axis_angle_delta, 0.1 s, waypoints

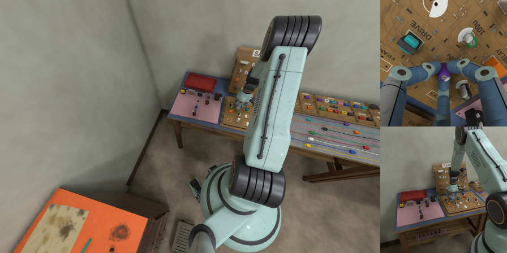R 313 -400 26, -1 1 -100, 56 83 0, 11, tips 0 -13 146, 12 7 146, -12 7 145. Base. Head -32 61. Camera 28 176 728, 41 -26 -87, -53 -85 0

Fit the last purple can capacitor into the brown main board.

position: 0.0 0.0 -0.2; gripper: 0.0; thumb: 0.0 0.2 -0.1; index: -0.3 -0.2 -0.1; middle: 0.3 -0.1 -0.1
base: 0.0 0.0 0.0
head: 0.0 -0.1
